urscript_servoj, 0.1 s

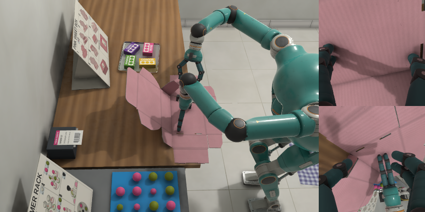R joints 102 78 -54 106 -73 70 82, 550 -146 891, 16 50 -85, -88 47 11, 69, tips 0 -44 145, 12 42 146, -12 43 146. L joints 118 40 -71 76 -90 94 132, 585 37 816, 0 0 -100, 35 94 0, 126, tips 0 75 145, 12 -74 147, -12 -74 146. Torso joints 318. Base. Camera 780 1123 2094, -5 -67 -74, -100 4 3
servoj([1.7858, 1.3677, -0.9472, 1.8485, -1.2799, 1.2173, 1.4282]) # right
rq_move(115) # right
set_thumb([0.000, -0.044, 0.145]) # right
set_index([0.012, 0.042, 0.146]) # right
set_middle([-0.012, 0.043, 0.146]) # right
servoj([2.0585, 0.7024, -1.2321, 1.3274, -1.5655, 1.6419, 2.2963]) # left
rq_move(0) # left
set_thumb([0.000, 0.075, 0.145]) # left
set_index([0.012, -0.074, 0.147]) # left
set_middle([-0.012, -0.074, 0.146]) # left
set_torso([0.318])
set_base([0.000, 0.000, 0.0000])

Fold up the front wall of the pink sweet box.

servoj([1.8340, 1.3650, -0.9761, 1.9307, -1.3896, 1.2676, 1.4647]) # right
rq_move(114) # right
set_index([0.012, 0.043, 0.146]) # right
servoj([2.0489, 0.6967, -1.2417, 1.3247, -1.5729, 1.6354, 2.2959]) # left
rq_move(17) # left
set_thumb([0.000, 0.070, 0.147]) # left
set_index([0.012, -0.071, 0.148]) # left
set_middle([-0.012, -0.069, 0.148]) # left
